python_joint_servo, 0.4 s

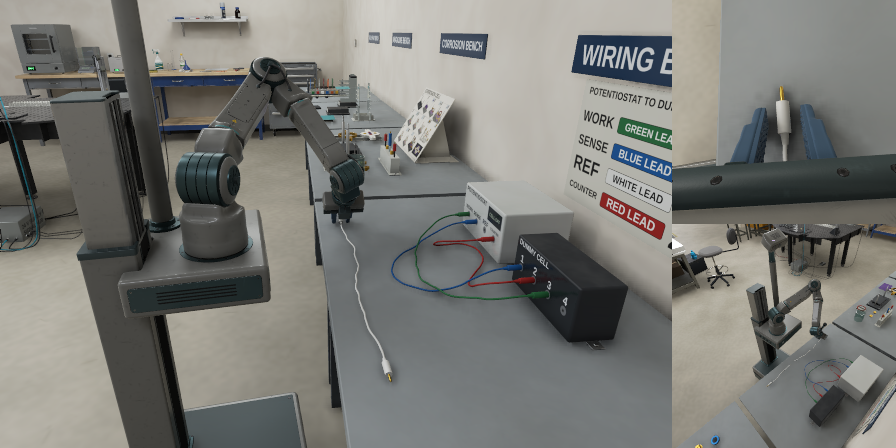R joints -68 61 -64 137 -72 -85 -153, 403 224 866, 7 63 -77, 99 -10 0, 30. Torso joints 531. Base. Camera 140 -969 1375, 19 90 -40, 98 -21 -1
arm.servo_j([-1.192, 1.057, -1.113, 2.384, -1.261, -1.491, -2.663])
arm.gripper.move(0.030)
torso.move(0.531)
base.move(0.000, 0.000, 0.000)

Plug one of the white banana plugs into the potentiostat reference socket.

arm.servo_j([-1.193, 1.054, -1.114, 2.385, -1.263, -1.490, -2.663])
arm.gripper.move(0.000)
